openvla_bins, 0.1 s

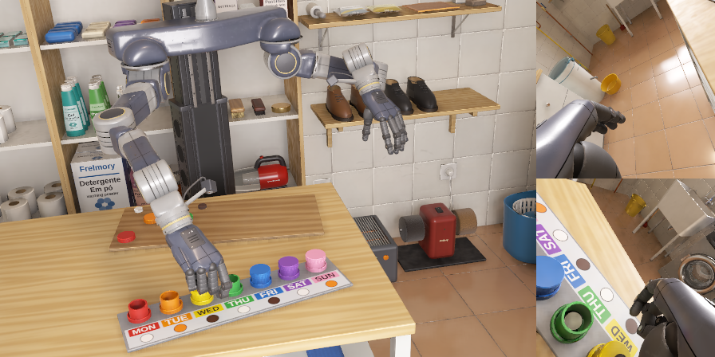R -111 219 1148, 7 91 40, 67 26 -70, 30, tips 15 16 107, 16 78 108, 6 44 73, -10 40 63, -22 40 56. L 293 -94 1596, 7 91 41, -46 -33 82, 96, tips 15 12 123, 21 -106 124, 4 -106 125, -13 -107 122, -28 -104 102. Base. Camera 691, -7 -91 -40

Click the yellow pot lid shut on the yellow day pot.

128 132 130 128 128 128 80 128 128 128 128 128 128 128 128 128 128 128 129 128 128 128 128 128 128 128 128 128 255 128 128 128 128 128 128 128 128 128 128 128 128 128 128 128 128 128 128
